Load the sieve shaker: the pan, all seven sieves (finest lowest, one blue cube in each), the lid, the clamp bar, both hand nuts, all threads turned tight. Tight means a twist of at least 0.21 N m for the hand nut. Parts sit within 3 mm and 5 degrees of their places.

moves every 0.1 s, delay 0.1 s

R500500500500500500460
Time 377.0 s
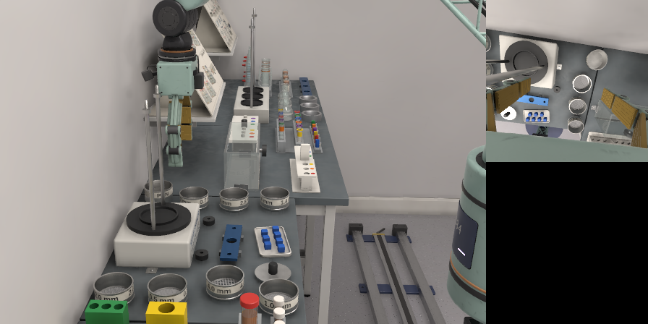C522 R463629587500600500504500600176e541458565

R501501501500501500460
R504502503500503500460
R508504507500506500460
R512505511500510500460
R515507515500514500460
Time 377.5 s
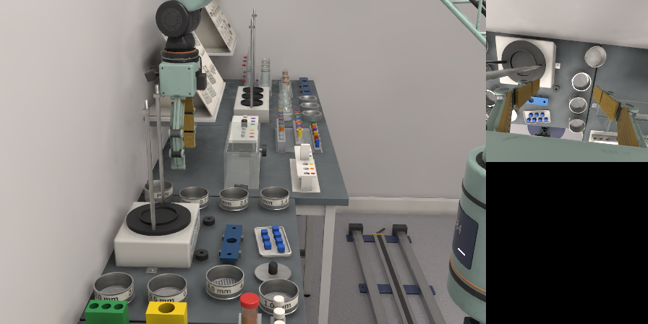C522 R465630589500600500510500599136e541458566

R516509517500517500460
R515510518500518500460
R513511518500518500460
R511510516500518500460
R508510515500518499460
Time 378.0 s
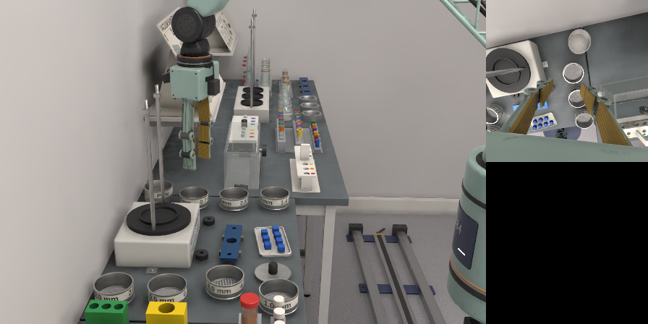C522 R473635598499600500540501592068e543458572

R505510515501518499461
R502511514501519500500
R500510512501519500500
R498510512500518500500
R495510511500518500500
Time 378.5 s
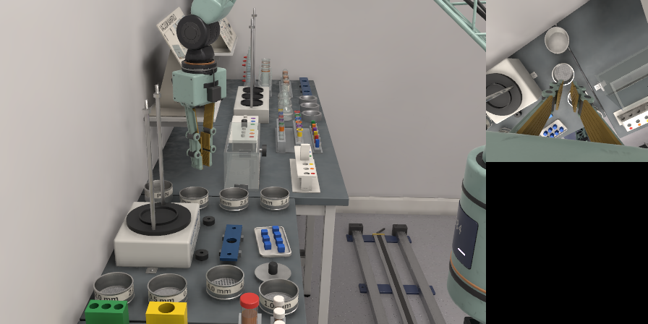C522 R475640605500600500569500573021e541462578

R492510510500519500500
R490510508501518500500
R487511508501518500500
R485510507501518500500
R483509507500519501500
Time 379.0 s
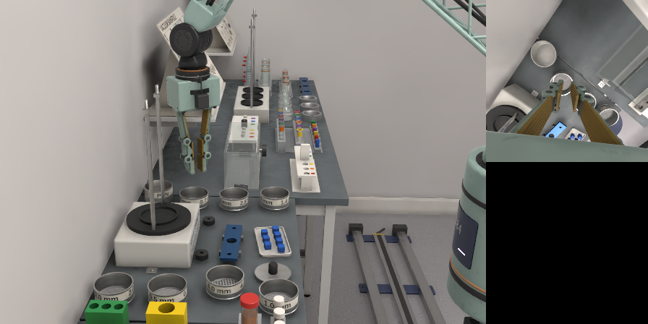C522 R470646610501600500589499546021e537468582

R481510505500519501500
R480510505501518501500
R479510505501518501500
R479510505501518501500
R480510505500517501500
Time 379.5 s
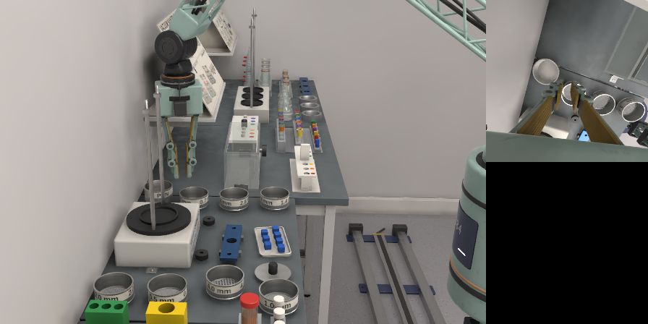C522 R459651613501600500599499513021e531476583

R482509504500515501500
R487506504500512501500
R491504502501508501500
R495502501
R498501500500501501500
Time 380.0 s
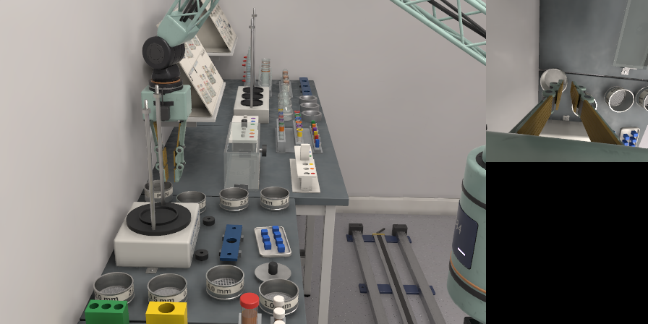C522 R452655614501600500600499491021e526484585

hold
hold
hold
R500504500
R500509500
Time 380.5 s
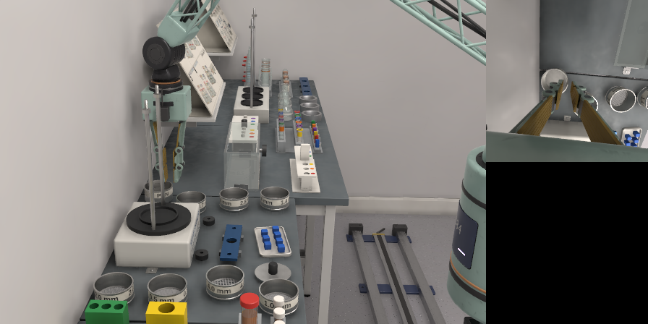C522 R452655614500600500600500491021e526484585

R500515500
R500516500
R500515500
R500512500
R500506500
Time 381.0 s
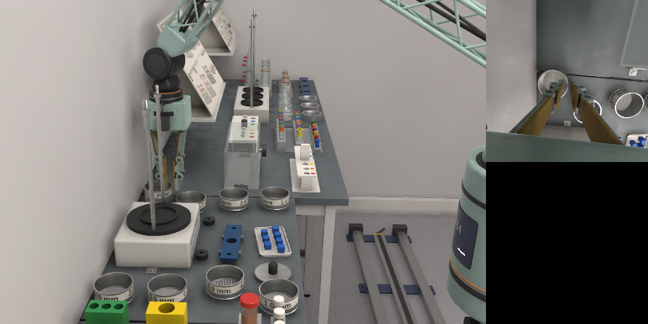C522 R452662614501600500600499491021e524488586

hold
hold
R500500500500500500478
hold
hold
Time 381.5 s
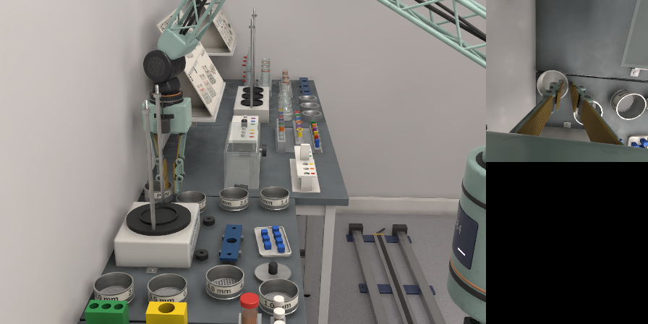C522 R452663614500600500600500491016e523489586

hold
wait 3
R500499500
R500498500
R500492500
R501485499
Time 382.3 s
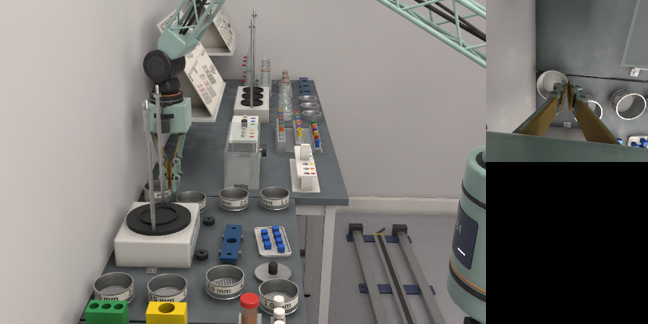C522 R452663615500600500600500491005e523489586

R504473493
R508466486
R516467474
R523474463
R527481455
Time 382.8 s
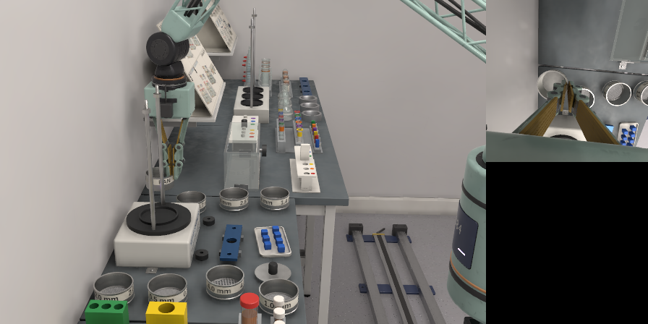C522 R455650609499600500600501491005e529477581

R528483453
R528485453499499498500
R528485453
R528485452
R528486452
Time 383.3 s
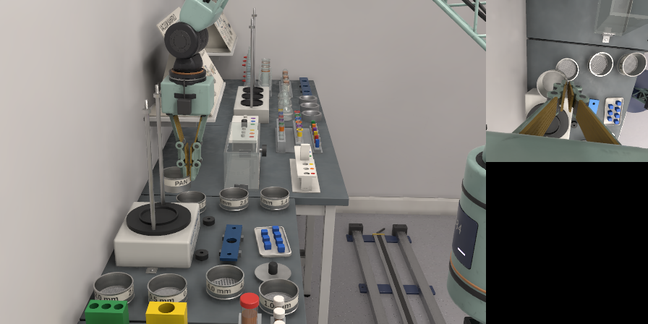C522 R469641585499600501600501492005e538461565

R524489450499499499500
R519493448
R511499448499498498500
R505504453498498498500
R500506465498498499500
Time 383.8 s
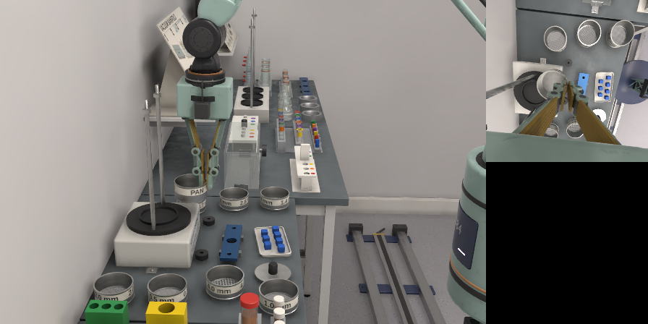C522 R481636559499600502600501493005e544452549

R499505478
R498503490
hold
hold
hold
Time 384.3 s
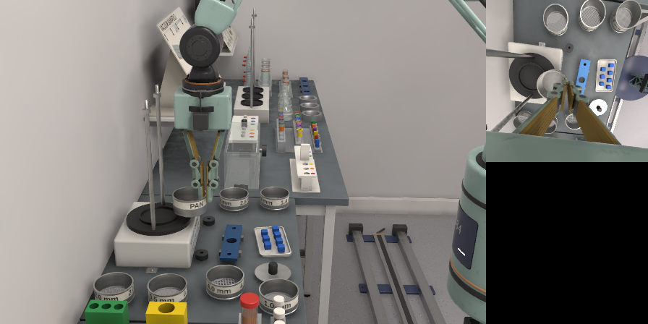C522 R481638548500600500600500495005e542453543

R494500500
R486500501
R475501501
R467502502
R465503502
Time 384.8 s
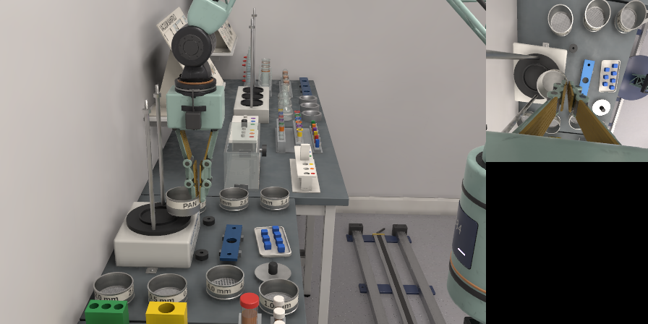C522 R475638548500600500600500495005e540455543

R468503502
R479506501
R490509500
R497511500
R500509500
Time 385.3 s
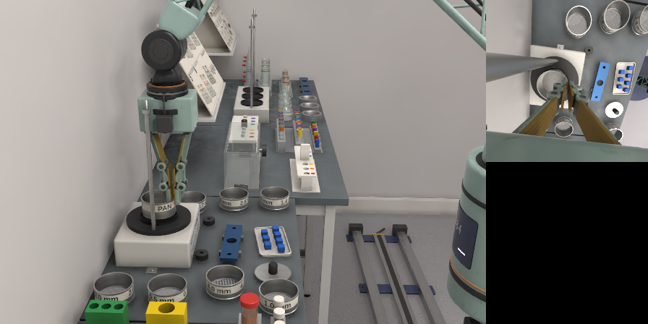C522 R462641549501600500600499495005e533463543

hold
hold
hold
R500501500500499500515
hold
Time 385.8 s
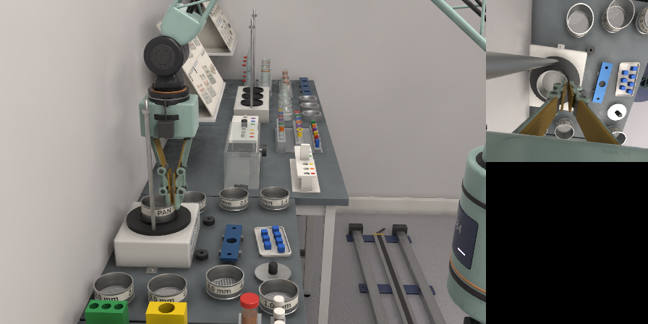C522 R462643549500600500600500495005e532463543

hold
hold
hold
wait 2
R500499500
R500495500
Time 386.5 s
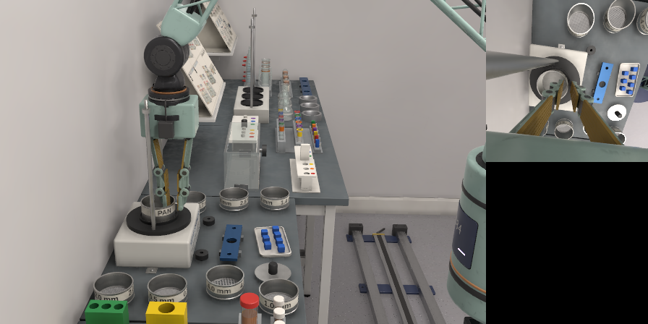C522 R462643549500600500600500496021e532464543

R500490500
R502485500
R506483499
R517486499
R530491499
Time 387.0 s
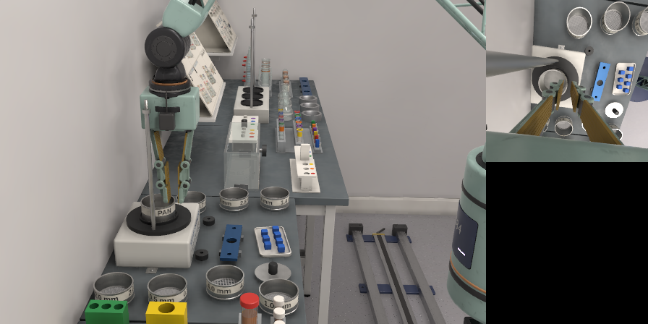C522 R463638549499600500600501496021e535460543

R541500502
R547508507500499499500
R548515513500498499500
R547520517500497498500
R546522518500497498500
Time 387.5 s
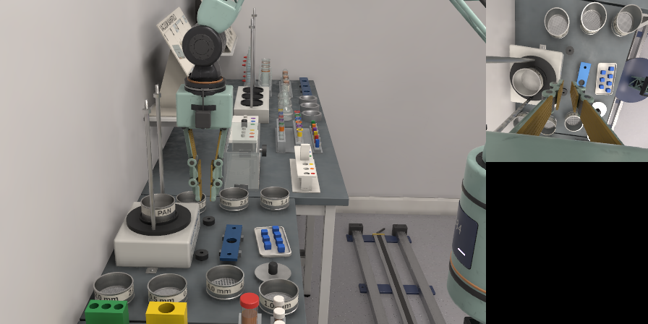C522 R483639552498600500600502497021e543452545

R545523519500497498500
R546522519500497499500
R546522518500498499500
R545521516500498498500
R541519515
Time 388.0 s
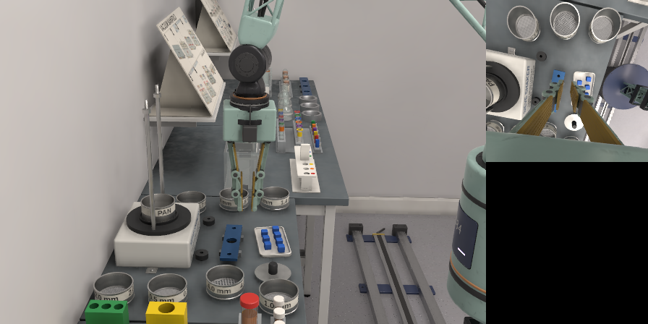C522 R507651561498600500600502502021e543453555

R533516512
R523511508
R512506504501499499500
R505502501
R501500500500500499500
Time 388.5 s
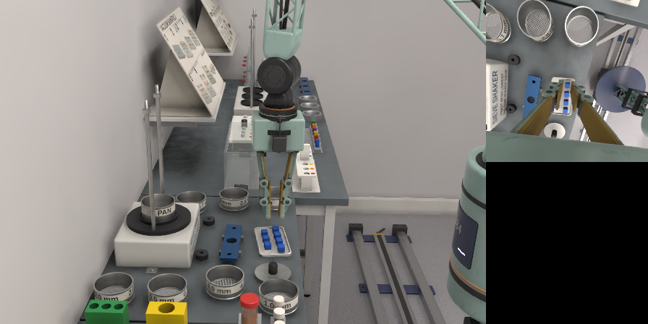C522 R522658567499600500600501504021e541457562

hold
hold
hold
R500505500
R500509500
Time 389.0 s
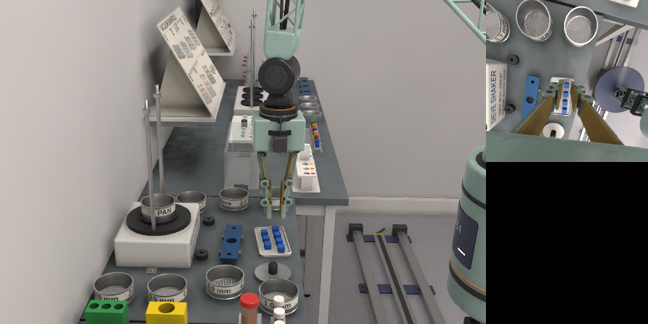C522 R523658567500600500600500504021e541457562

R500515500
R501516500
R500515500
R500511500
R500506500
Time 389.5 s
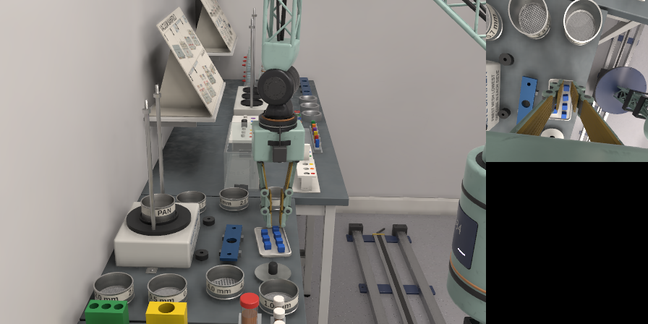C522 R523665567500600500600500504021e536463563

hold
hold
R500500500500500500490
hold
hold
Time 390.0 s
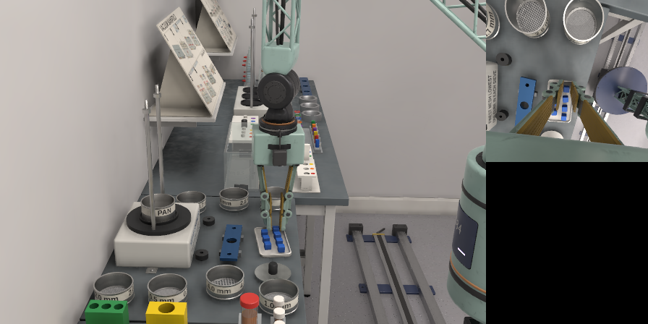C522 R523666567500600500600500504021e535464564

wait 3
R500500500500500500494
R500499500
R500498500
R500493500
R499487500
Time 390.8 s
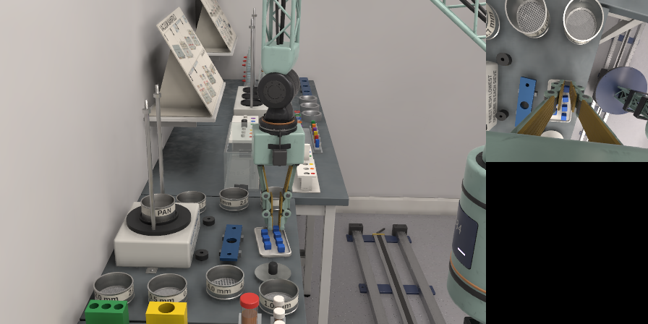C522 R523666567500600500600500504015e535464564

R497481496
R493480490
R484485480
R475492470
R469497462
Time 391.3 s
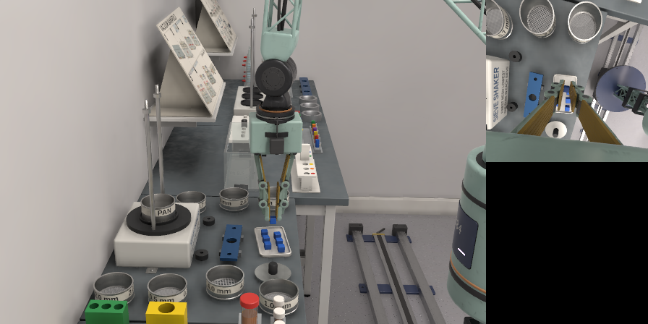C522 R520657563500600500600500504015e540457558

R466496459
R465496458
R465496458
R466497458
R466497457498499501500
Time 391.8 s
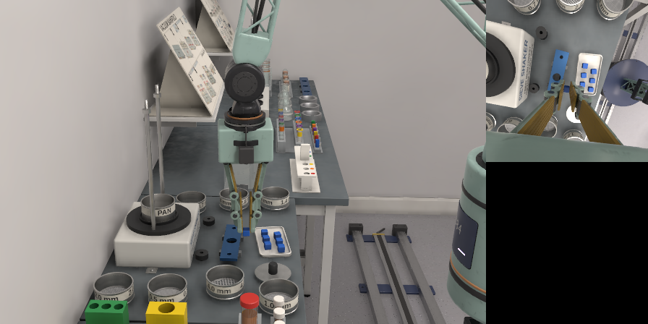C522 R502655542501600501600499504015e537458539

R466497457
R466496457
R466496458
R466496458
R465497458
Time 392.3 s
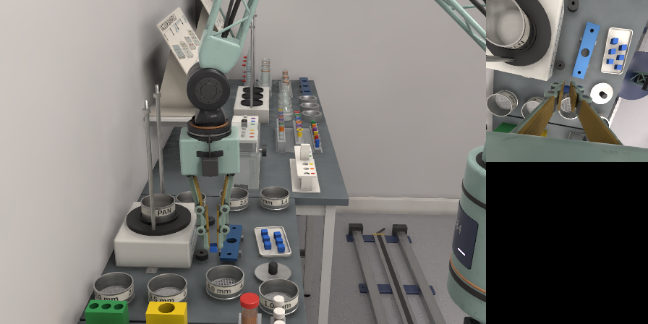C522 R484653520502600501600498505015e533462524

R465497458
R467500461
R472503466
R479506476
R487505485
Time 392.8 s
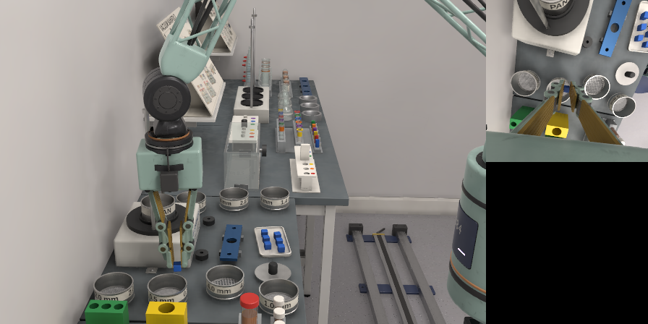C522 R467652500502600501600498505015e529469511

R494503494
hold
hold
hold
R500500500
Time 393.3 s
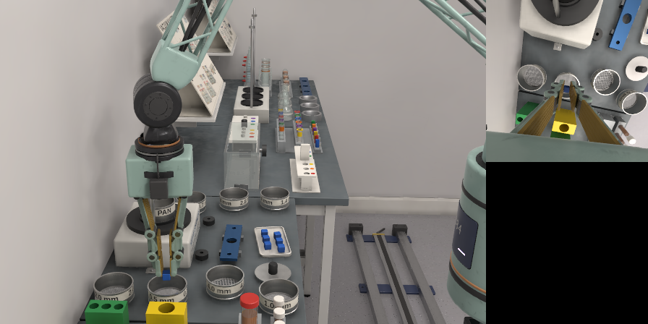C522 R464654496500600500600500505015e528471509

R500503500
R500509499
R501517499
R500524500
R500523500500500501500
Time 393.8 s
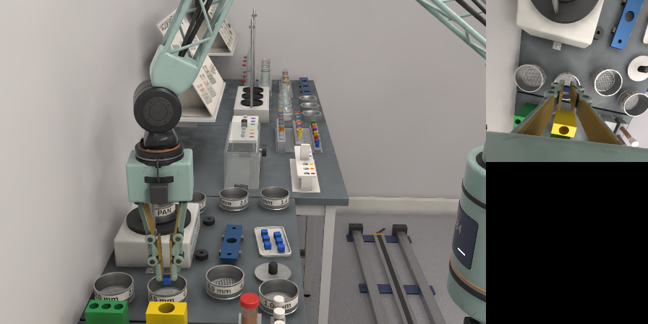C522 R464657496501600500600499505015e526473508

R500518500
R501508500
hold
R500501500
hold
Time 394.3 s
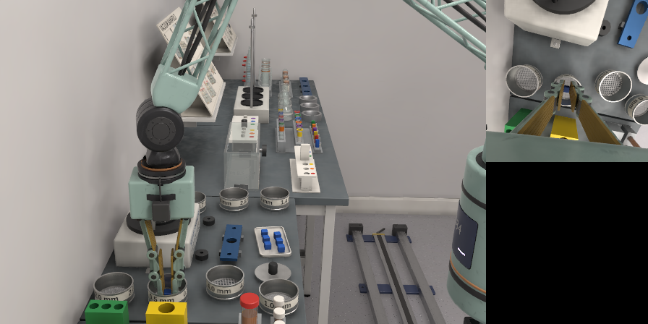C522 R464665496500600500600500505015e522478508

hold
hold
R500500500500500500510
R500500500500500500506
hold
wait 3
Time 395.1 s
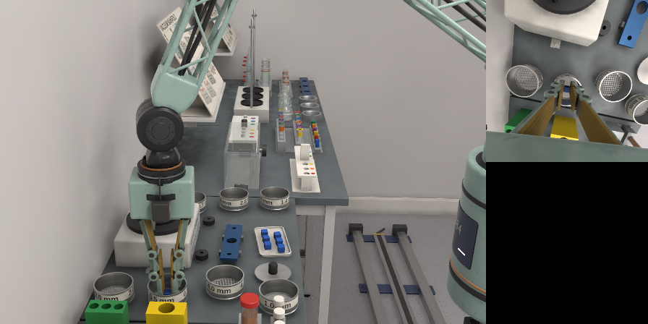C522 R464665496500600500600500505017e522478508

hold
R500499500
R500498500
R500493500
R501487500
R503481500
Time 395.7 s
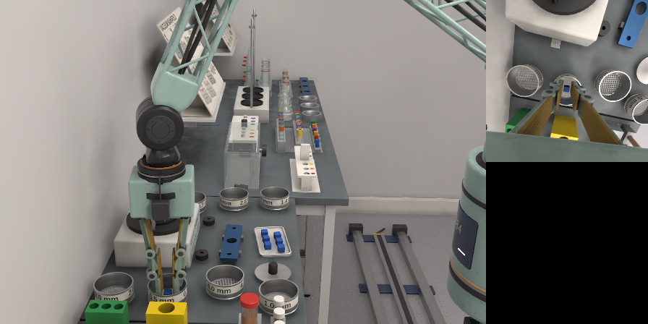C522 R464664496500600500600500505021e523477508

R506480499
R515487497
R523497496
R520507496
R513513498
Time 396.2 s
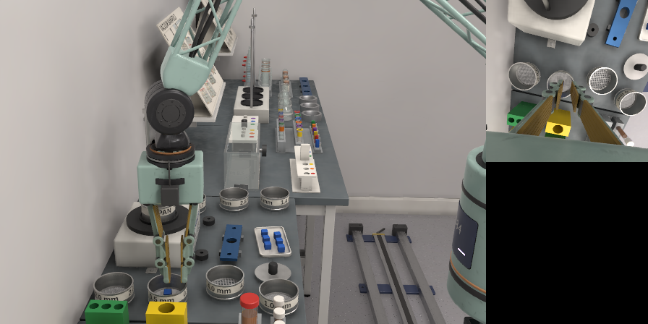C522 R470657495499600500600501505021e528470507

R506516499
R502514499
R500508500
hold
R500500500
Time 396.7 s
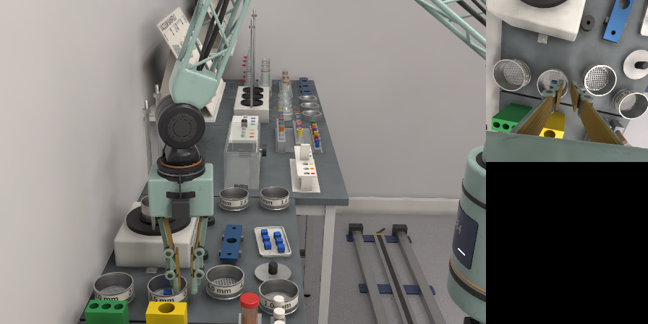C522 R473663494500600500600500505021e526474506

hold
hold
hold
R500500500500500500479
hold
hold
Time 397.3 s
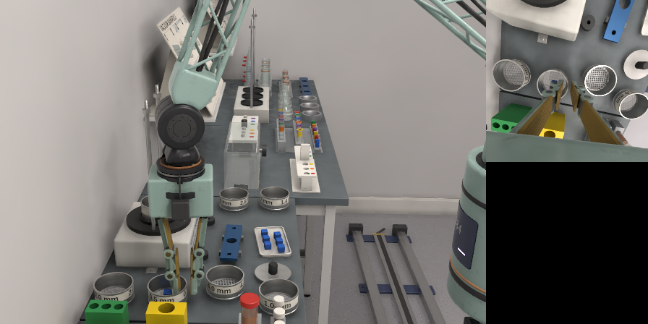C522 R473663494500600500600500505021e526474506

hold
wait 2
R500499500
hold
R500495500
R500490500
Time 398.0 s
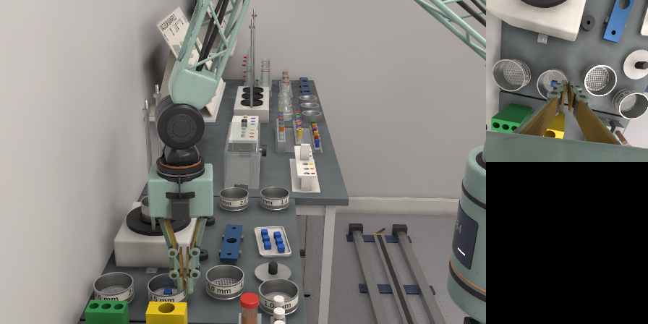C522 R473663494500600500600500505005e526474506

R500480504
R501469509
R503463520500501500500
R505465532500502499500
R506471542500503499500
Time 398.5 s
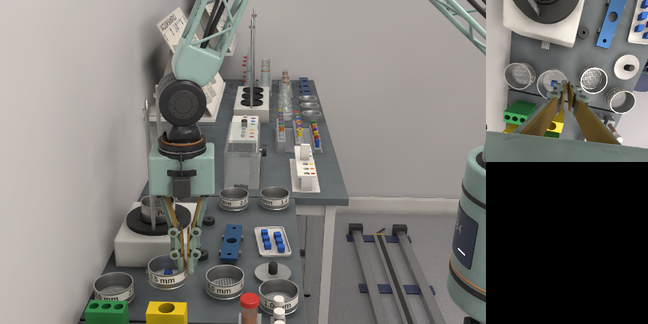C522 R474651498499600500600501504005e533464510

R507473546500503499500
R507473547501503499500
R507473547502503499500
R506474547502503499500
R507475548501503499500
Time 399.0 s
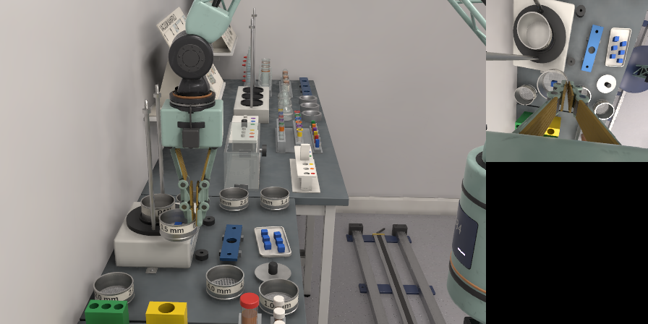C522 R477636521499600499600501499005e542453526

R506482548501502499500
R505491546
R503499538502501500500
R502503526
R501503514502501500500
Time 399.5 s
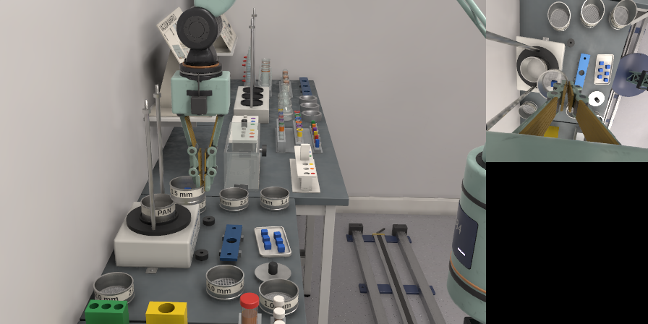C522 R480629545500600498600500496005e548447541

hold
R500501501
hold
hold
R494500500
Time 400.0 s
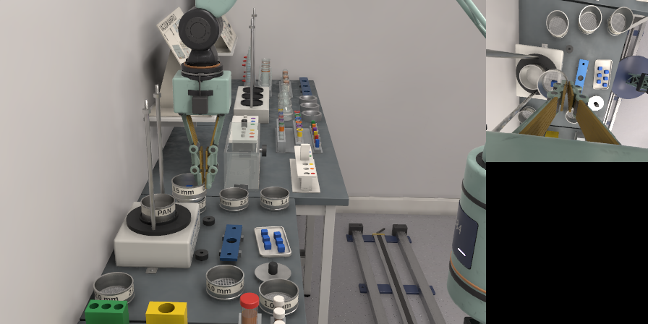C522 R480630548500600500600500495005e547448542

R487500501
R475501501
R466502501
R464503501
R468503501
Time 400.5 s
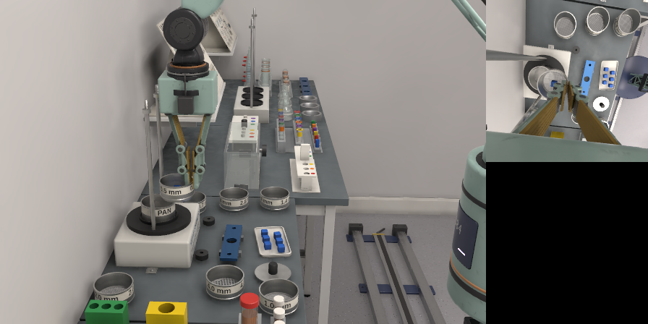C522 R471630549501600500600499495005e543452543

R479505501
R490509500
R497511500
R500509500
hold
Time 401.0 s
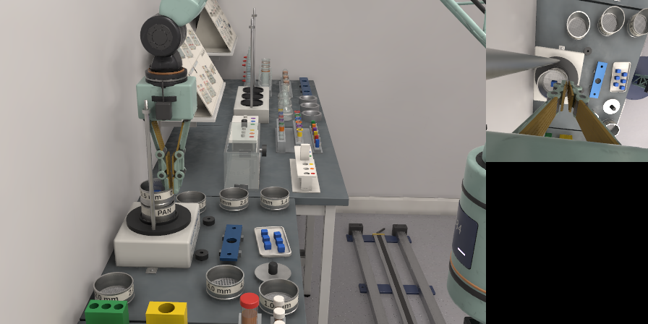C522 R462634549500600500600500495005e537458543

R501501500
hold
hold
R500501500500500500515
hold
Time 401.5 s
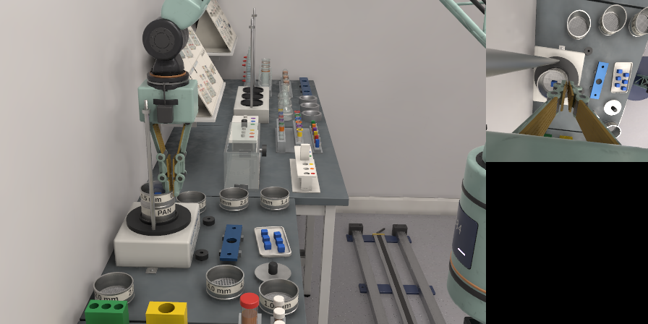C522 R462635549500600500600500495005e536459543

hold
hold
hold
R500499500
R500498500
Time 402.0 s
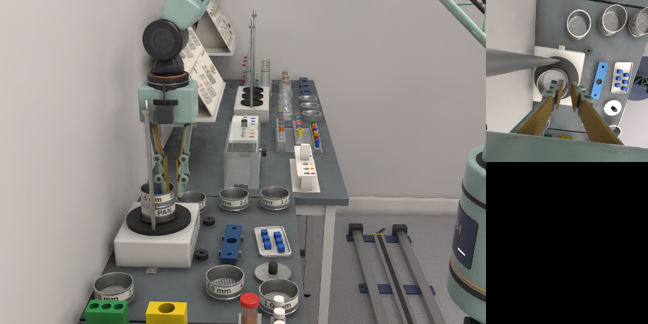C522 R462635549500600500600500495021e536459543

R500493500
R500488500
R504483500
R509483499
R521488499
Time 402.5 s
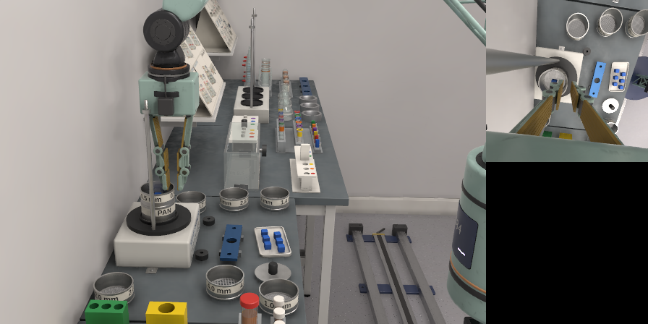C522 R463630549500600500600500495021e539456543

R534496499
R543505502500499499500
R547512506500498499500
R545521510500497499500
R543527513500496499500
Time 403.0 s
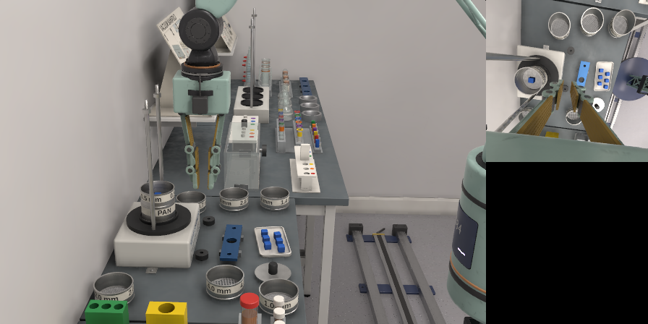C522 R482631550499600500600501497021e547448543

R541531514500496498500
R540533515500496498500
R539532515500496499500
R538532515500496499500
R536530514500496499500
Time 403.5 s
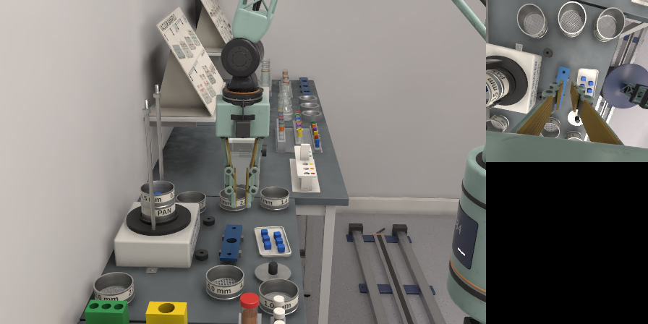C522 R503647558499600500600501505021e545451550

R530527512500497499500
R522519508501498499500
R514511505
R506504502
R502501501500500499500
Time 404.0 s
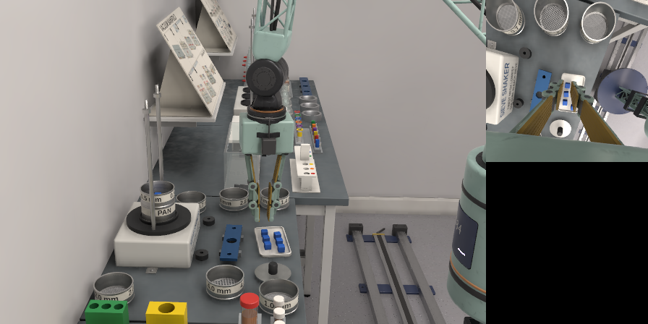C522 R515658562499600500600501509021e540457557

hold
hold
R500505500
R500510500
R500515500500499500500
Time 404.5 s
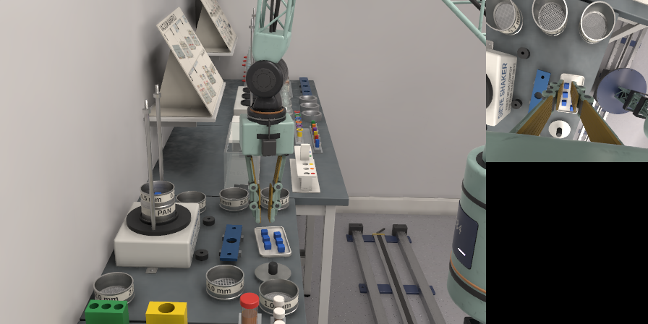C522 R516659562500600500600500509021e539458558

R500516500
R500514500
R500511500
R500506500
hold
